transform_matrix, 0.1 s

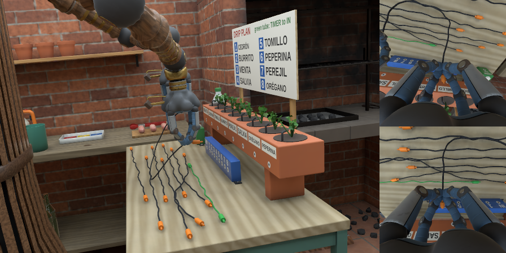R 565 -128 151, 4 0 -100, 71 71 3, 1, tips 0 -10 176, 9 0 175, 0 11 176, -11 -2 176. L 579 80 232, 4 2 -100, -83 56 -2, 1, tips 0 9 176, 9 0 176, 1 -11 177, -10 1 176. Base. Camera 402 -1271 434, 15 97 -20, 98 -17 -9
right matrix: -0.706 0.707 0.042 0.565 0.707 0.707 -0.004 -0.128 -0.032 0.027 -0.999 0.151; gripper: 0.001; thumb: 0.000 -0.010 0.176; index: 0.009 0.000 0.175; middle: 0.000 0.011 0.176; ring: -0.011 -0.002 0.176
left matrix: -0.563 -0.825 0.040 0.579 -0.826 0.564 0.016 0.080 -0.036 -0.024 -0.999 0.232; gripper: 0.001; thumb: 0.000 0.009 0.176; index: 0.009 0.000 0.176; middle: 0.001 -0.011 0.177; ring: -0.010 0.001 0.176
base: 0.000 0.000 0.000

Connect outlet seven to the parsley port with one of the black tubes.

right matrix: -0.727 0.685 0.048 0.589 0.686 0.728 0.003 -0.121 -0.033 0.035 -0.999 0.099; gripper: 0.000; thumb: 0.000 0.012 0.160; index: -0.022 0.000 0.150; middle: 0.000 -0.023 0.149; ring: 0.022 0.000 0.149
left matrix: -0.587 -0.808 0.051 0.611 -0.808 0.589 0.009 0.078 -0.038 -0.036 -0.999 0.193; gripper: 0.000; thumb: 0.000 -0.013 0.159; index: -0.025 0.000 0.148; middle: 0.000 0.025 0.148; ring: 0.023 0.000 0.149
